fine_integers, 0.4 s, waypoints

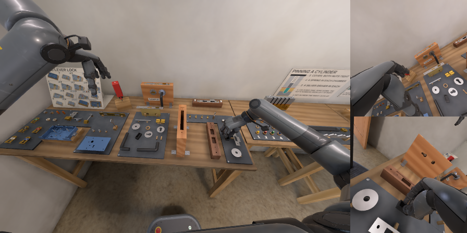R 514 -345 49, 0 0 -100, 12 99 0, 3, tips 17 37 123, 24 55 124, 6 58 125, -13 41 58. L 554 247 389, 0 0 -100, -100 0 0, 96, tips 17 13 122, 29 -106 123, 6 -107 125, -18 -107 121. Base. Camera 131 -6 613, 70 -5 -71, -7 -100 0
51440,-34519,4884,1951,31321,-31,304,1671,3717,12336,2425,5533,12410,560,5809,12505,-1338,4117,5776,55373,24707,38860,22210,-22210,-7,9600,1693,1269,12195,2906,-10598,12349,560,-10690,12459,-1799,-10702,12099,0,0,0

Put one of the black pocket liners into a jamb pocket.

50421,-30330,8857,2094,31317,102,0,1811,4625,12066,2436,5257,12320,560,5227,12245,-1325,4119,5765,55351,24727,38867,22211,-22211,1,9600,1693,1269,12195,2906,-10598,12349,560,-10690,12459,-1799,-10702,12099,1,0,2
